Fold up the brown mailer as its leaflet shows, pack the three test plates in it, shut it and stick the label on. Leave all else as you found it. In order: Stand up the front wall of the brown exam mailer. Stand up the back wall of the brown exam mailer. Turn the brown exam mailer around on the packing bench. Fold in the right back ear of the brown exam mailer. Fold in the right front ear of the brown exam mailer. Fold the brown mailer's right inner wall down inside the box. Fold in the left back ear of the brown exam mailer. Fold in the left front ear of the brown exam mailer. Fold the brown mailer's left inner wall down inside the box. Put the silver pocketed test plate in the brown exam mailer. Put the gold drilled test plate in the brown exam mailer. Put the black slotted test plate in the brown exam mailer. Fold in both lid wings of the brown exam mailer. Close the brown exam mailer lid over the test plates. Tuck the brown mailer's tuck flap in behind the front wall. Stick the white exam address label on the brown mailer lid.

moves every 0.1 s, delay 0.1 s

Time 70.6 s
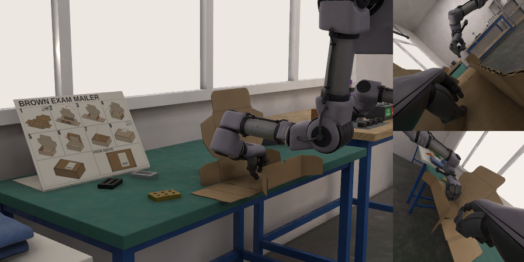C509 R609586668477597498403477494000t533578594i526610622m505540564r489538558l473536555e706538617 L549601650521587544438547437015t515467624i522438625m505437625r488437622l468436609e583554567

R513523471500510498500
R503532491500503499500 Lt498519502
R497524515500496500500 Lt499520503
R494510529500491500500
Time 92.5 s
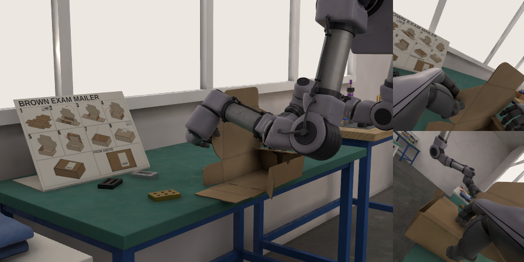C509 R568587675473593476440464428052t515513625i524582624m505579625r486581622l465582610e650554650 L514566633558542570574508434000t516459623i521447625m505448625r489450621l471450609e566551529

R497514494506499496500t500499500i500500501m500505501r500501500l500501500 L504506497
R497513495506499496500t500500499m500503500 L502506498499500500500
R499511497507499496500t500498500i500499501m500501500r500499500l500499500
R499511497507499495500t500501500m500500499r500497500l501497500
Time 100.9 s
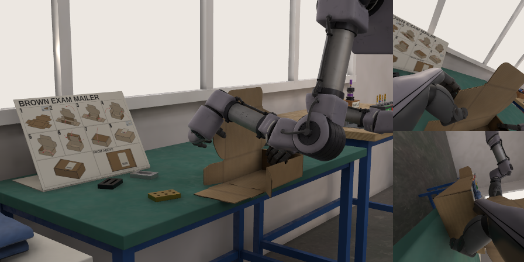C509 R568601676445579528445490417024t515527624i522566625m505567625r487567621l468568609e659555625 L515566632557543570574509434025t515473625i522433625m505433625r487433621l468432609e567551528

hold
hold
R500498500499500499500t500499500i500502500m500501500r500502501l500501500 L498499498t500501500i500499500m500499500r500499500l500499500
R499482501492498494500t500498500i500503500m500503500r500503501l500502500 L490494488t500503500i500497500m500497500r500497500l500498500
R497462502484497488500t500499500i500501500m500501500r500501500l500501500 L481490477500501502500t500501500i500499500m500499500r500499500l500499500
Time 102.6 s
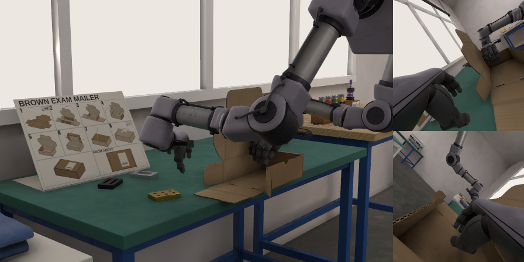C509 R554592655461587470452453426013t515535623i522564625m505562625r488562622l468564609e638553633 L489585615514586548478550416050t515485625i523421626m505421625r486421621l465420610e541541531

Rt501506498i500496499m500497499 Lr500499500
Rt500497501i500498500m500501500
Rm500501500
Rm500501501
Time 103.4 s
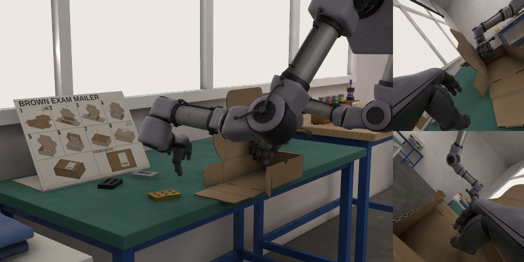C509 R554592655461587470452453426015t515531624i522562626m505562626r488562622l468564609e638553634 L489585615514587548477550416052t515487624i523420625m505420625r486420621l465419610e541541531

Li500499500
Lt516494501i501490500m500495501r500499500
Lt542471493i503471495m500480502r499488501l499496499
Lt552448477i505452484m500457497r497465496l497488497
Lt534433460i505452475m500441482r495448484l494471487
Lt499437458i503472481m500456481r496456480l493468481
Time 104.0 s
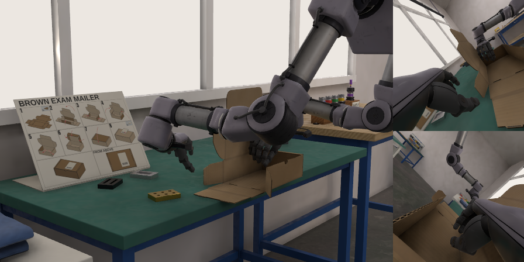C509 R554592655461587470452453426015t515531624i522562626m505562626r488562622l468564609e638553634 L489585615514587548477550416052t567449611i528379616m505386626r484394621l463410607e541541531

Lt483459472i501489490r498477485l495477484
Lt490486491i501495494m500491491r499490491
Lt495499501i500500501m500503502r500496496l499495495
Lt496508510i499509509m500550519r502519512l501505504
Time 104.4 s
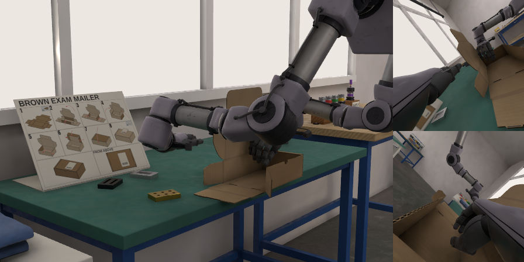C509 R554592655461587470452453426015t515531624i522562625m505562626r488562622l468564609e638553634 L489585615514587548477550416029t560399577i530359600m505351607r480359601l457382589e541541531

Lt488514514i497524518m500598499r507575516l509543516
Lt479518514i497525517m500594456r509600478l516578494
Lt480514509m500552442r505574443l514570460
Lt486506501i499508504m500512464r501527446
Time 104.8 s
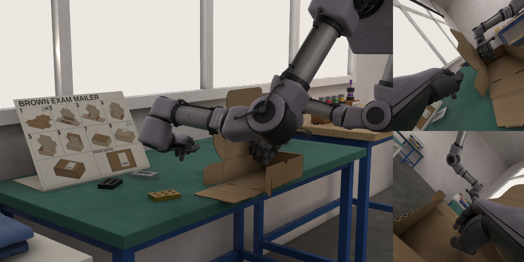C509 R554592655461587470452453426015t515531624i522562626m505562626r488562622l468564609e638553634 L489585615514587548477550416000t543415592i527384618m505457589r489453600l470447595e541541531

Lt494505501i500505502l501505472
Lt497503501m500500494r500499493
R500502500 L501502502m500499495l500499496
R500510500 L505510510500502500500
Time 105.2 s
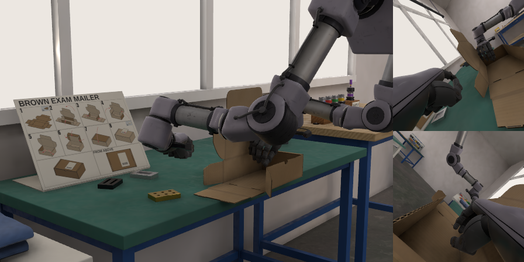C509 R554592655461587470452453426015t515531624i522562625m505562626r488562622l468564609e638553634 L489585615514587548477550416000t533421594i526390621m505460566r489463559l473464555e541541531

R501518500500501499500 L510519519500503500500
R502522500 L512524525500504501500
R502521499 L512525524500504501500
R500514499 L513528520
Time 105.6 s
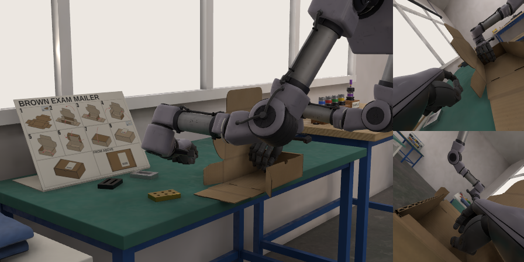C509 R554599655462588470451454427015t515531624i522562625m505562626r488562622l468564609e639553635 L493593623516587547473550418000t533422595i526390621m505460564r489462559l473464555e543545543

L514528513499502500500
L513518493498503500500
Rt499495502 L512506474497503501500
Rt499494502 L518502466496502502500
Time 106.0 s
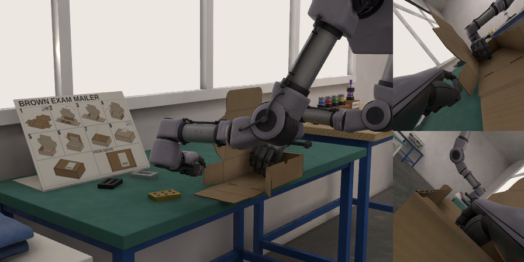C509 R554601655462588471451454426011t516536623i522562625m505562626r488562622l468564609e638553635 L498602625518587545469549418000t532421593i526390621m505460564r489462559l473464555e546546544

Rt499493502 L524499471496500502500
Rt499492502 L530499479495497502500
L534498487495494501500
Rt499491502 L538498495496490501500
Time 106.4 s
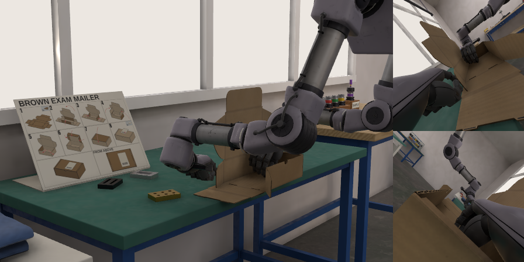C509 R554601655462588470451454426012t515535624i522562625m505562626r488562622l468564609e638553635 L509602614514591539470542414000t532422594i526390621m505460564r489462559l473464555e559549529

Rt499490502 L539498502497486501500
Rt499490502 L538498509498484500500i500499500
Rt499489502 L535498516500483500500
L529499523502483500500
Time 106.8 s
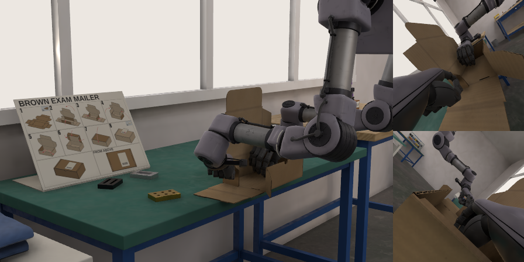C509 R554601654462588470451454427012t515535624i522562625m505562626r488562622l468564609e638553635 L524601616506593538488538408000t532422594i526391622m505460564r489462559l473464555e581552527

Rt499488503 L523500529503484500500
L513501534504487501500i500498499
Rt499487503 L505500533504490501500
Rt499487502 L506491512500497500500
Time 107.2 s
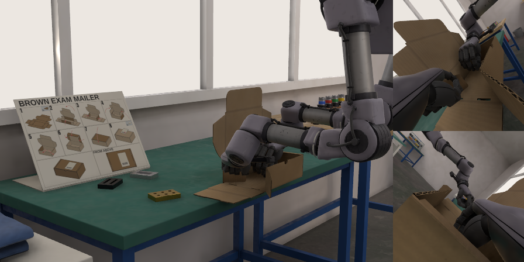C509 R554601655462588470451454426012t515534624i522562625m505562626r488562622l468564609e638553635 L532601628497591542507542410000t532422594i526390622m505460564r489462559l473464555e598554541

Rt499486502 L511482487496504500500
Rt498485502 L511479471494506500500i500499499
L506481469494506500500
Rt499485502 L498483468493505500500i500501500
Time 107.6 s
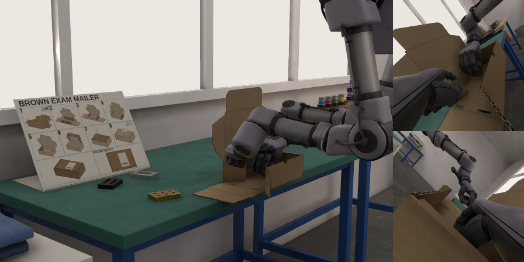C509 R554601654462587470451453427013t515533624i522562625m505562626r488562622l468564609e638553635 L535594623498593538504538407000t532422594i527389621m505460564r489462559l473464555e600552535

L492486464493504499500
L497488451493501499500
Rt499484502 L509489441493497499500
L531492446494492499500
